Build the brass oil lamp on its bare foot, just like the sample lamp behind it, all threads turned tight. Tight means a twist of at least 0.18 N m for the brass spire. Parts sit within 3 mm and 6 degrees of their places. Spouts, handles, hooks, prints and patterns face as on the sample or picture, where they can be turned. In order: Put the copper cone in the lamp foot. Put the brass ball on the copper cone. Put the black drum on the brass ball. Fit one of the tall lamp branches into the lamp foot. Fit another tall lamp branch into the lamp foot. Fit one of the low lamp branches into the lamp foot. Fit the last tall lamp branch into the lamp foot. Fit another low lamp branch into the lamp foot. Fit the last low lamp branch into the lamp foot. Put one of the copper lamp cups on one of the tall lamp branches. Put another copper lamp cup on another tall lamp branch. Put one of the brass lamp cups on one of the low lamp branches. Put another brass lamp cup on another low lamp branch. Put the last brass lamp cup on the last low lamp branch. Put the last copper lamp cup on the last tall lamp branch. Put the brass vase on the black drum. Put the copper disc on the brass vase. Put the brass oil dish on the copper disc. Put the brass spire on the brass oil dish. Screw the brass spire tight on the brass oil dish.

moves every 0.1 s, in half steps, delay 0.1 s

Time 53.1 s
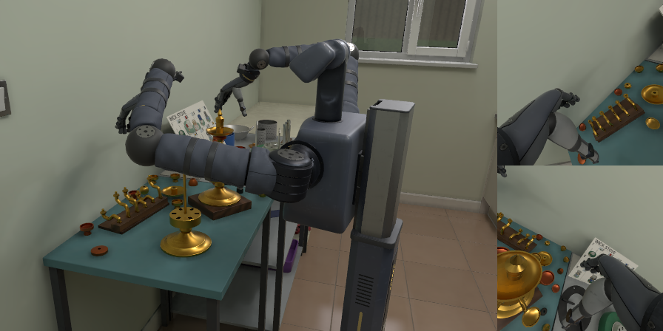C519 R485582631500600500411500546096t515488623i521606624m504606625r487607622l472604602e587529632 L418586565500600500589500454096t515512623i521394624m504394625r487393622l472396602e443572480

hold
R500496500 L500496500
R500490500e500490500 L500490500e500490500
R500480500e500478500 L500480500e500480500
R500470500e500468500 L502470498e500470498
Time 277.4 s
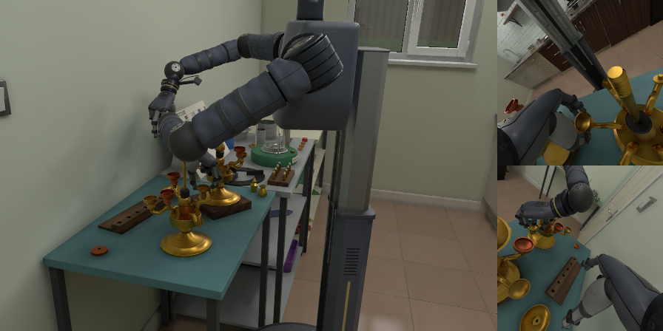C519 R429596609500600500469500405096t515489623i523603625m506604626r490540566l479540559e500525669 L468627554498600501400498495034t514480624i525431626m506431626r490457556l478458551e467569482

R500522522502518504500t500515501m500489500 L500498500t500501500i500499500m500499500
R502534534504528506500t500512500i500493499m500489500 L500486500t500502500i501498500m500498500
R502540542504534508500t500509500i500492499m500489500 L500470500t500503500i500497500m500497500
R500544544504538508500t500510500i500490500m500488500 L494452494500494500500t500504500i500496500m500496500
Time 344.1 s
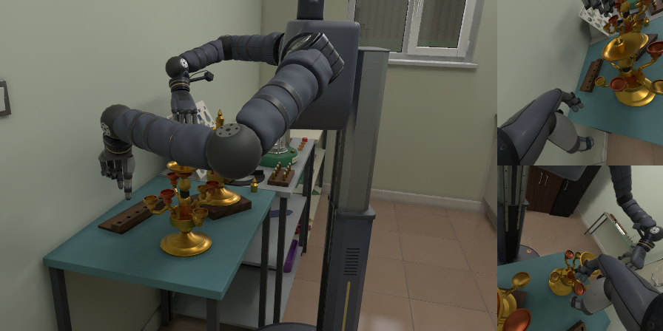C519 R456588566500600500535500406033t515523625i524570626m506571625r490541566l479539559e480527657 L426603489500600500539500408058t515490625i523417626m506417625r490460566l478461559e495554417

R500500500
hold
hold
L500500500
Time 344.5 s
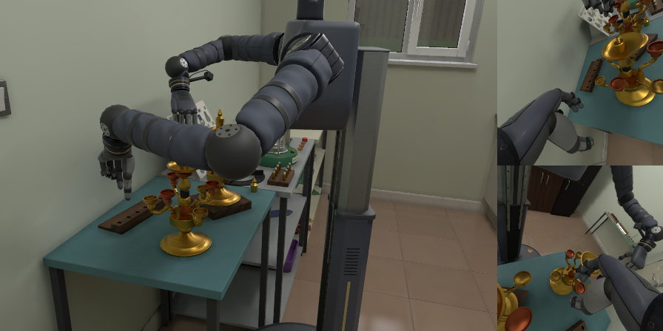C519 R456588566500600500535500406033t515523625i524570626m506571625r490540566l479539559e480527656 L426603489500600500539500408058t515490625i523417626m506417625r490460566l478461559e495554417

R500496500 L500496500e498490498
R500484500e500482500 L500484500e498478498
R500466500e500468500 L500466500e500466500
R500452500e502456500 L502454500e500456500
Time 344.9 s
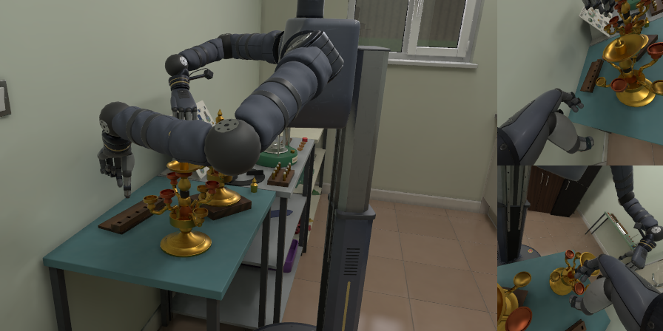C519 R456583566500600500535500406033t515523625i524570626m506571625r490540566l479539559e480523657 L426598489500600500539500408058t515490625i523417626m506417625r490460566l478461559e495550416

R502446500e502452502 L502446500e500452498
R502452500e502454502 L502450500e500456498
R500458500e500460500 L500458500e500460500
R498460500e500460500 L498460498e500460500
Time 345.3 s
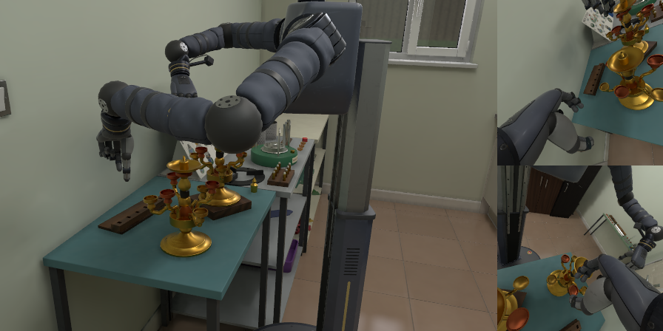C519 R456573566500600500535500406033t515523625i524570626m506571625r490540566l479539559e480513657 L426588489500600500539500408058t515490625i523417626m506417625r490460566l478461559e495540416

R500462500e500460500 L498462500e500460500
R500472500e500464500 L500472500e502464502
Re500480500 Le502480502
hold
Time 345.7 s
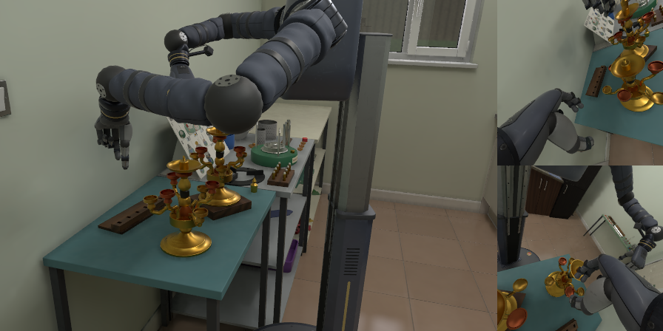C519 R456568566500600500535500406033t515523625i524570626m506571625r490540566l479539559e480506656 L426582488500600500539500408058t515490625i523417626m506417625r490460566l478461559e495533416

hold
hold
hold
R514492506500494500500t500497500i500503499m500503500
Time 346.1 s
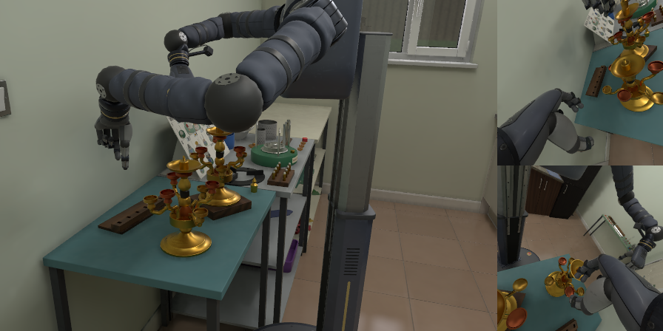C519 R456568566500600500535500406033t515523625i524571626m506571625r490540566l479539559e480507656 L426583488500600500539500408058t515490625i523417626m506417625r490460566l478461559e495534416

R530484512500486500500
R546476523500476500500i500503500
R558474533500468500500
R566478541500464500500
